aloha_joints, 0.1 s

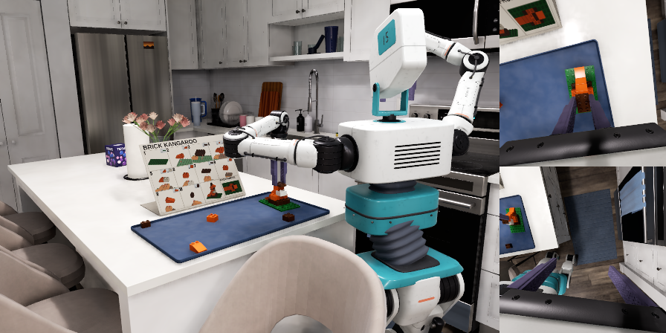R joints -14 147 50 78 144 -115 34, 356 -261 422, 0 0 -100, 0 -100 0, 128. L joints 93 46 -81 102 -85 101 69, 457 218 101, 0 0 -100, 23 -97 0, 31. Torso joints 371. Base. Camera -1009 858 527, 92 -32 -22, -34 -94 -2
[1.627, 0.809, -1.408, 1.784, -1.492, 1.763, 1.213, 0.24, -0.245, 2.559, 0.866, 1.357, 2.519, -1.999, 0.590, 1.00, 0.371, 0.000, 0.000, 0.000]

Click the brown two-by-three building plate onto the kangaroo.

[1.625, 0.811, -1.408, 1.786, -1.494, 1.760, 1.213, 0.38, -0.245, 2.559, 0.866, 1.358, 2.519, -1.998, 0.591, 1.00, 0.371, 0.000, 0.000, 0.000]
